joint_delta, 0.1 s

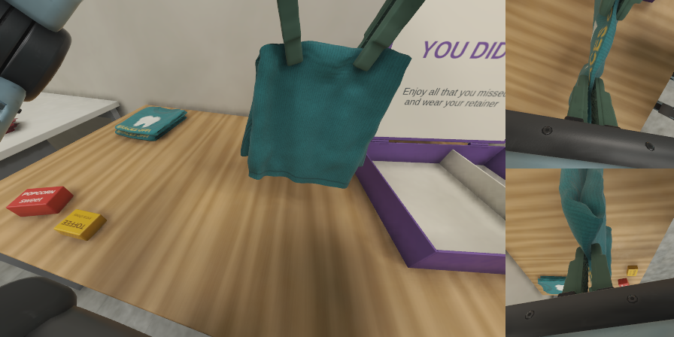R joints 156 19 -77 69 -62 102 141, 536 -52 320, 5 32 -95, -98 -17 -11, 6. L joints 154 17 -70 75 -70 104 -13, 525 40 323, 14 -28 -95, -98 -19 -9, 7. Torso joints 253. Base. Head 15 42. Camera 241 22 359, 72 19 -67, 26 -97 0

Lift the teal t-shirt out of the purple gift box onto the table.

R500501500500500500499499 L500499500499500500500499 B505529499
